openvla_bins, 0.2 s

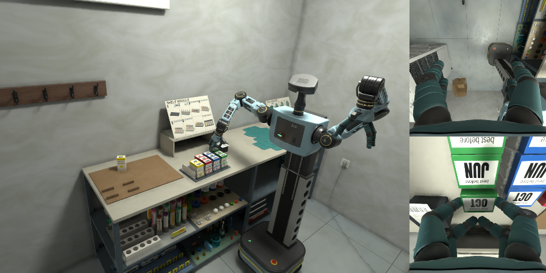R 67 84 1903, -26 76 60, -76 22 -61, 49, tips 19 -31 131, 19 34 131, -19 7 126, -19 -8 126. L 617 7 1038, -6 91 41, -61 -36 71, 112, tips 19 66 131, 19 -66 131, -19 -66 131, -19 66 131. Base. Camera 969, 6 -91 -40

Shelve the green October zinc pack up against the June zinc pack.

128 133 129 128 128 128 78 128 128 128 128 128 128 128 128 128 128 128 128 128 128 128 128 128 128 255 128 128 128 128 128 128 128 128 128 128 128 128 128 128 128
